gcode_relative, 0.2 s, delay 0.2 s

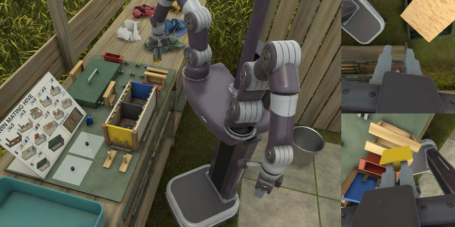R 125 -495 220, -2 -2 -100, -99 11 1, 11. L 138 437 270, -1 1 -100, 78 63 0, 24. Base. Camera 639 719 1151, -31 -61 -73, -91 42 3

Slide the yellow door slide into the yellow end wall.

T1 G91 G1 X37.9 Y40.3 Z5.9 A-0.1 B0.4 C-3.3 S0.1
